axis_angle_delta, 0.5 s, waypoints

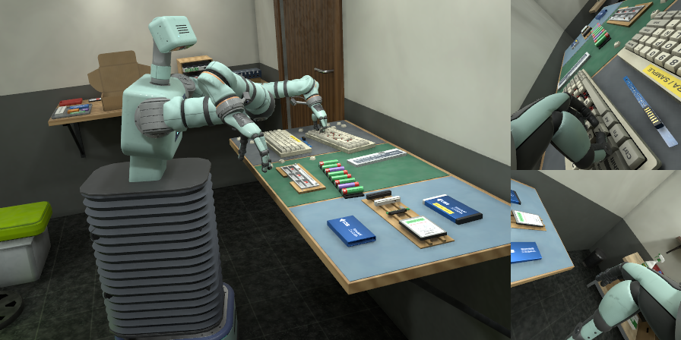R 380 -590 1052, 0 0 -100, 60 -80 0, 81, tips 13 -10 103, 18 89 104, 3 90 105. L 642 278 849, 0 0 -100, -45 89 0, 5, tips 15 -25 91, 15 -49 92, 5 -37 55. Base. Camera 405 -1626 1413, -2 94 -35, 100 -1 -9

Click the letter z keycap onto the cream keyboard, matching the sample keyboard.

right position: 0.0 0.0 0.0; thumb: 0.0 0.0 0.0
left position: 0.0 0.0 -0.2; gripper: 0.0; thumb: -0.1 -0.4 -0.2; index: 0.0 0.4 -0.2; middle: 0.0 0.0 0.0
base: 0.0 0.0 0.0
